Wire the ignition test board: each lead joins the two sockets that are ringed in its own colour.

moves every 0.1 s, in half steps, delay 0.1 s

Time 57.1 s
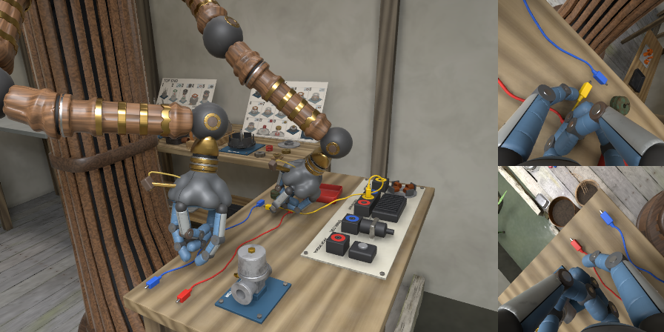C520 R464608425483594471548534581000t500533617i517500678m501492651r483500678e377517426 L515624512447577535435437543000t500469616i519500679m500510648r480501679e481501524

L492508506r500499500
L492512506i501500500r500500499
Rt500502505 L492512506501498502500i501501500m501511491
Lt500497505r501499499
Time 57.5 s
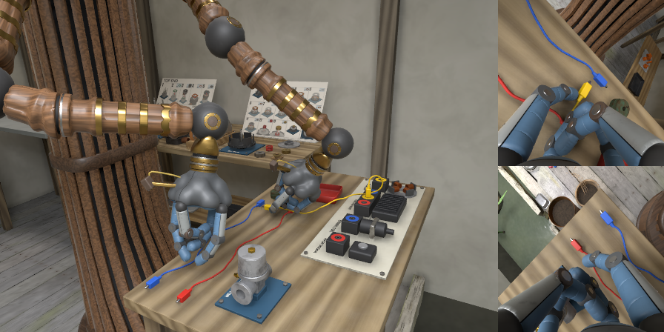C520 R464608425483594471548534581000t500532616i517500678m501492651r483500678e377517426 L514624512445577533435436540000t500469616i519500679m499511648r480500679e482502525

Lt500497504
Li502500501
L493510508503498505500t500497505r501498500
L488506508503494505500
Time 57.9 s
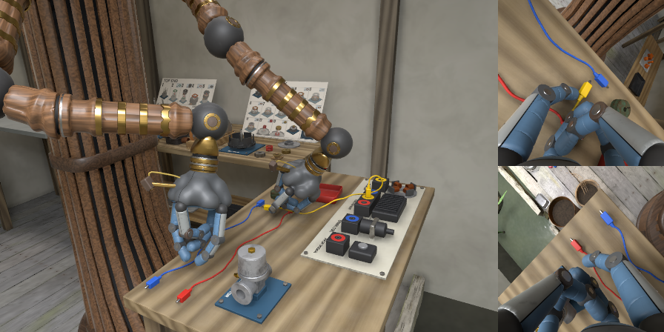C520 R464608425483594471548534581000t500532617i517500678m501492651r483500678e377517426 L514624512446577533434436540000t500469615i519501679m500511647r480501678e481502525

Rt500502504 L487502509503490505500
L487508509503492505500t500497506i500498500r499499501
L488516508503494505500i499499500r498500501
Rt500502505 L491516509r497500502
